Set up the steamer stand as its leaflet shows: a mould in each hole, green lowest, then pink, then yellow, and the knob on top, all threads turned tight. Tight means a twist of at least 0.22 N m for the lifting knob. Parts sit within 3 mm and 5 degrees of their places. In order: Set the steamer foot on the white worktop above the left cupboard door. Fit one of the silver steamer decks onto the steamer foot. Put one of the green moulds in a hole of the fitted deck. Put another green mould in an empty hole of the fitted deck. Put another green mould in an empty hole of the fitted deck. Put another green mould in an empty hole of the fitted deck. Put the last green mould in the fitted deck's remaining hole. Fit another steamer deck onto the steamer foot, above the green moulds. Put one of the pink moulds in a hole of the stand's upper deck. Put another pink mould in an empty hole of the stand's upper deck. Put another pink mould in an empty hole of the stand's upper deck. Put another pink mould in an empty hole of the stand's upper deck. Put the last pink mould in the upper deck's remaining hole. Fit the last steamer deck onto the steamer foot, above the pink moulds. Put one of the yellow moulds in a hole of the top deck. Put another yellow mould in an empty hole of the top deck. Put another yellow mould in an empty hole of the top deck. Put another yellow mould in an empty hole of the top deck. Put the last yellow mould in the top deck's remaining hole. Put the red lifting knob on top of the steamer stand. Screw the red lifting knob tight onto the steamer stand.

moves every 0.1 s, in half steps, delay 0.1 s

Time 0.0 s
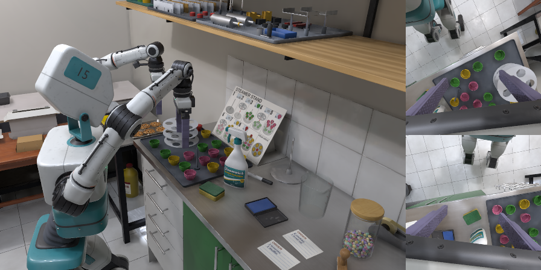C525 R486649553500600500480500598128e446606495 L454650633500600500480500598128e386609651

hold
R500496500 L500496500
R500484500e500484500 L500484500e500484500
R500468500e500466500 L500468500e500466500
R500454500e500458500 L500454500e502456499
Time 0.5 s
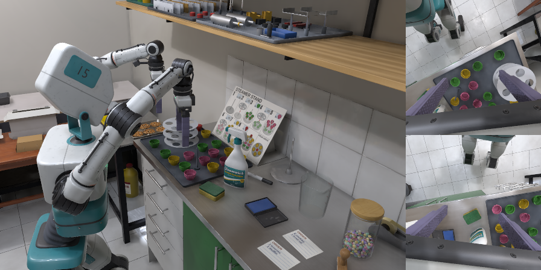C525 R486647554500600500480500598128e446605495 L455647633500600500480500598128e386607651

R500446500e500458504 L500448500e503454496
R500450500e500458504 L500450500e501456497
R500460500e500458500 L500458500e500458500
R500460500e500458500 L500460500e500458500
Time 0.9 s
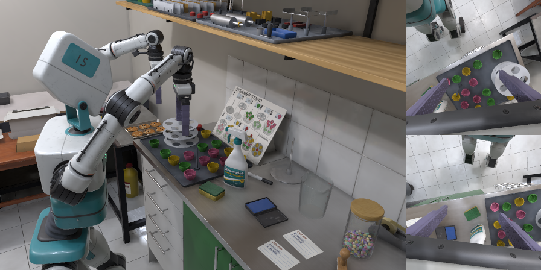C525 R486636553500600500480500598128e446595496 L454636633500600500480500598128e387598650

R500458500e500458500 L500460500e500458500
R500460500e500458500 L500460500e500460500
R500466500e500458496 L500464500e499462503
R500476500e501462493 L500476500e498468505
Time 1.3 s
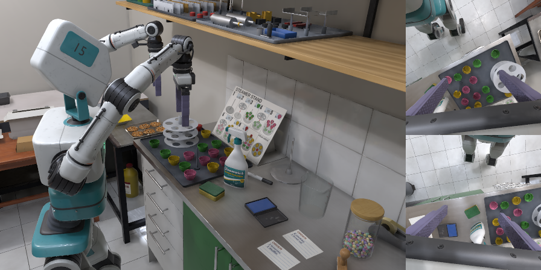C525 R486627553500600500480500598128e446586496 L454627633500600500480500598128e387588650

L500492500
hold
hold
hold
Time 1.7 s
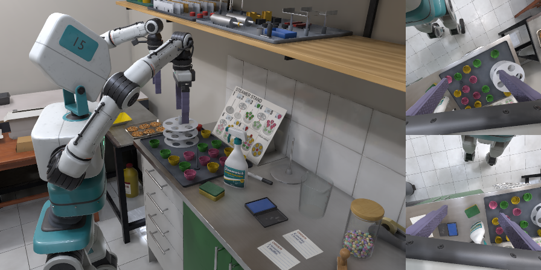C525 R486625553500600500480500598128e446581495 L454625633500600500480500598128e386584651

hold
R497516470499500498500e508500452 L485506485
R495532437500502496500 L470514473
R493542415503502494500 L462514464
R490546405 L462514464
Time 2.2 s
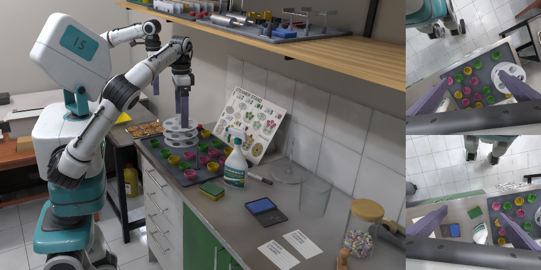C525 R486629547501600500481501598128e447581485 L451627631500600500480500598128e384585652

R490550403502500495500e498522383 L463516465
R493550404502502495500 L464516467
R490550403500502496500 L464514467
R490550401500502496500 L464514467
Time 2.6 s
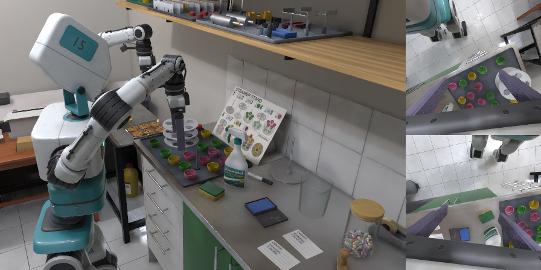C525 R484639526506600502482499598128e445585459 L443630623500600500480500598128e378585653

R490550403499502494500e485556401 L462516468
R490550403499502494500 L469514472
R492550402500502496500 L482508483
R492550402500500496500
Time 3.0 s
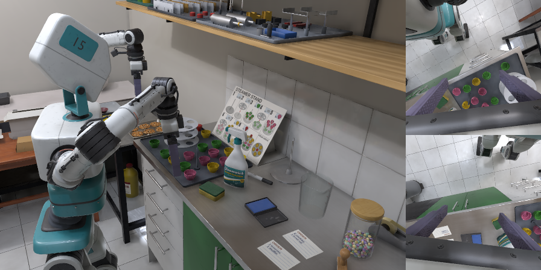C525 R481651504511599503483499599128e441597436 L435634616500600500480500598128e373586653

R490552403500500496500e468590420
R490550403499502494500
R491550400499504494500
R491548405500502496500
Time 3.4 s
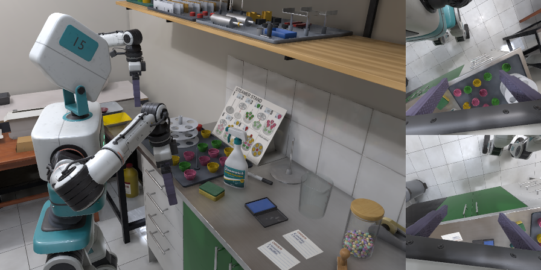C525 R480662483516599504484499599128e432616418 L435634615500600500480500598128e372586653

R492542418498502496500
R495532437498502496500
R497516465
R499504489 L500500500
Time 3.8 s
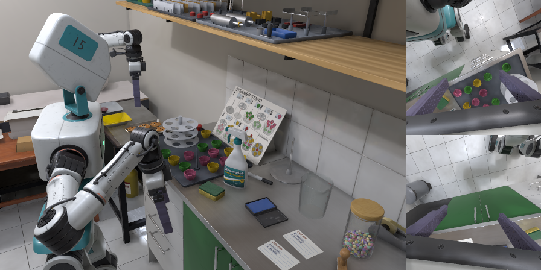C525 R478671465520598504485499599128e422637409 L435634615500600500480500598128e373586653

hold
hold
B500500499
B500500493
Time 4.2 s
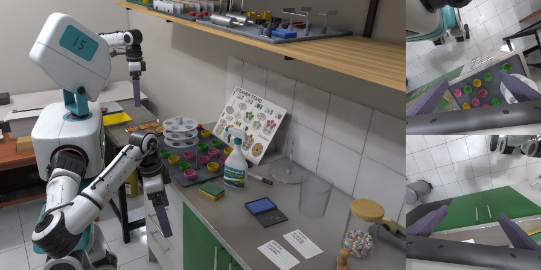C525 R478672463520598503486500599128e421638409 L435634615500600500480500598128e373586653

B500500481
R499500498 B500500466
L501500497 B500500454
B500500444
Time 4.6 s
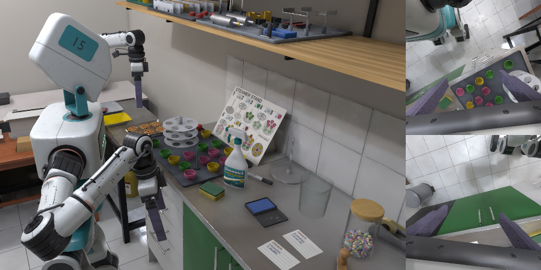C525 R473672458520598502491500600128e414638406 L439634612500600500486500599128e379586653

R499500498 B500500436
B500500430
L502500499 B500500427
B500500427
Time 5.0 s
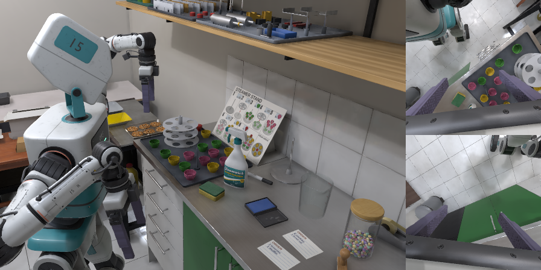C525 R455672441520598498510500599128e387639402 L451634599500600500505500600128e401586650

L500500500 B500500430
B500500436
B500500445
B500500455
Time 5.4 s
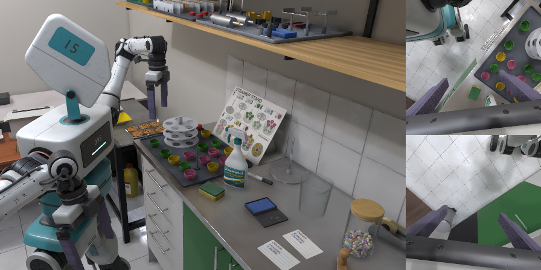C525 R432672426519598494531499595128e358639403 L462634581500600500526500596128e424585643

B500500467
L499500503 B500500480
R503500501 B502500493
B510500500
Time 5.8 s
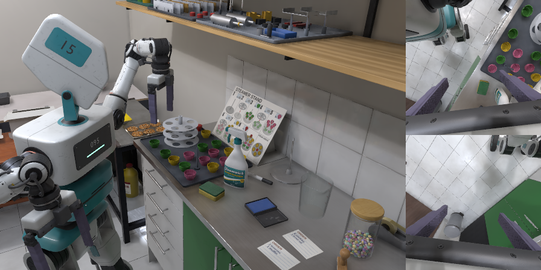C525 R420672421519598492541499591128e343639406 L466634572500600500537500593128e434585637

B524500501
B538500500
B549500500
B556500500
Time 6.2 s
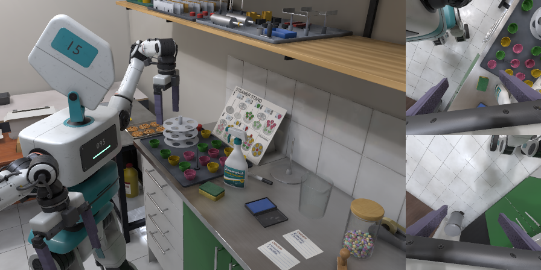C525 R428672418519598492541500591128e352638402 L474634569500600500537500593128e443586634

B558500500
B555500500
B548500500
B537500500
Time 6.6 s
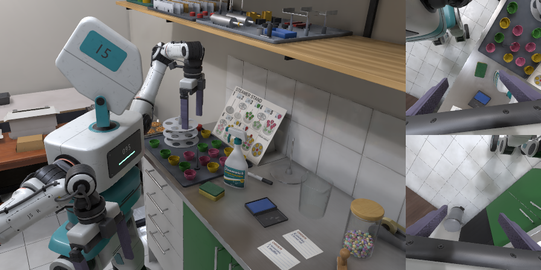C525 R452672408518598492541500591128e375638393 L498634559500600500537500593128e466586625

B524500500
hold
R496498502 B500500504
B498500511
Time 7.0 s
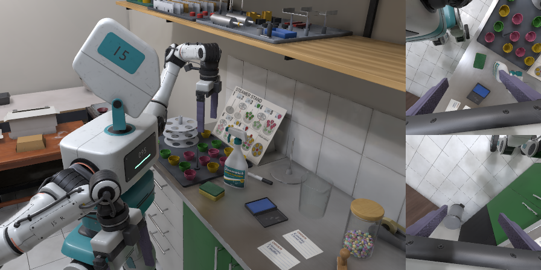C525 R464672404518598492541500591128e386638389 L510634555500600500537500593128e477586620

B500500520
B501500528
R503500501 L501500502 B501500535
B500500542
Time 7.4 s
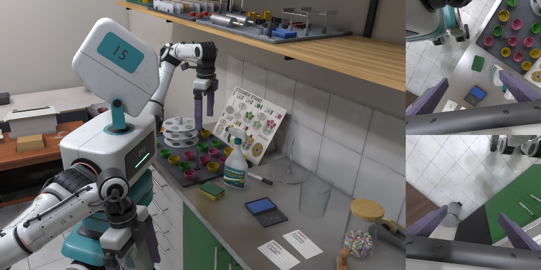C525 R469672407519598493536500593128e393638387 L507634560500600500531500595128e471586624

B500500549
B500500556
B500500561
R501500502 B500500566
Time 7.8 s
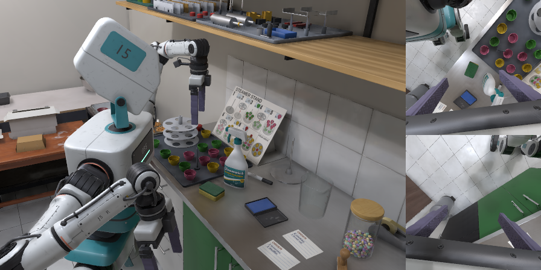C525 R486672416519598496522500598128e414638385 L500634573500600500517500599128e456586631

R501500502 B500500571
B500500575
B500500577
R500500500500498500500 L498500501 B500500579
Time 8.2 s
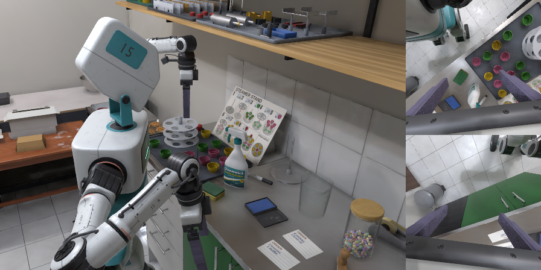C525 R508672433520598500501500600128e444638387 L487634589500600500495500600128e432586636

B500500581
B500500582
B500500581
B500500580
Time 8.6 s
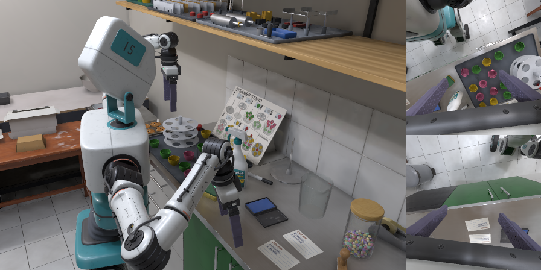C525 R527672457519598505475500597128e477638397 L469634604500600500471500596128e403586636

L500500500 B500500578
B500500576
B500500572
B500500568
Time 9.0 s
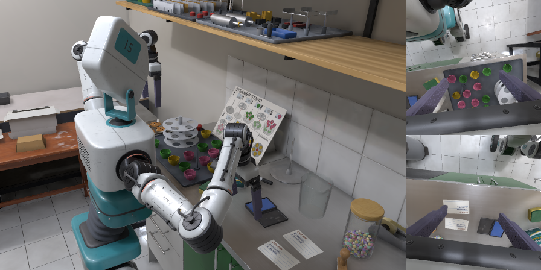C525 R540672485517598509453500588128e506638415 L448634614500600500449500586128e377586629

B500500563
B500500557
B500500551
B500500545
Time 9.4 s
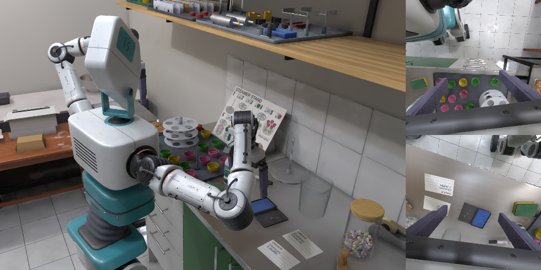C525 R545672510515598513436500577128e525638434 L430634617500600500433500574128e357586618

R501500497 L502500499 B500500538
B500500530
B500500523
B500500515
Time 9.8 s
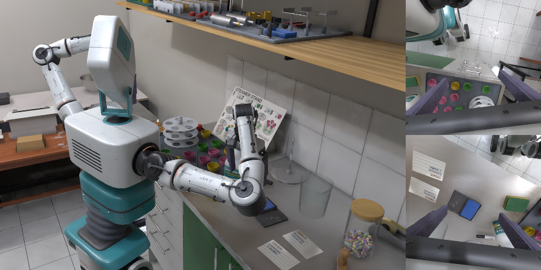C525 R546672525513598514427500569128e535638447 L419634618500600500424500566128e346586610

R499500498500502500500 L501500502
hold
L502500499
hold
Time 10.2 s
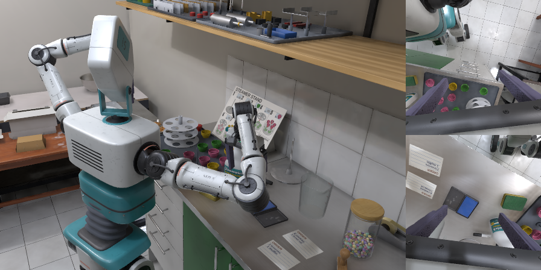C525 R546672528513598514426500568128e537638450 L416634618500600500423500564128e344586608

hold
R527498524504500498500
R555498547504500495500
R575498562505500493500
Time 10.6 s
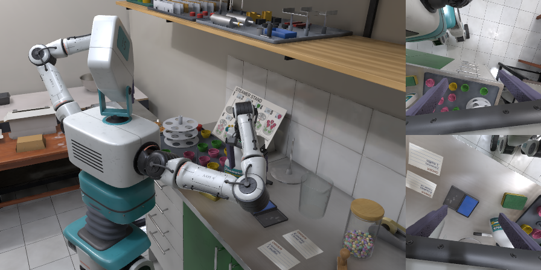C525 R548672530514598516426499568128e537637451 L416634618500600500423500564128e344586608

R585498572509500491500
R587496576511500492500e515456544
R586496579511500492500e513454550
R585494581510500490500
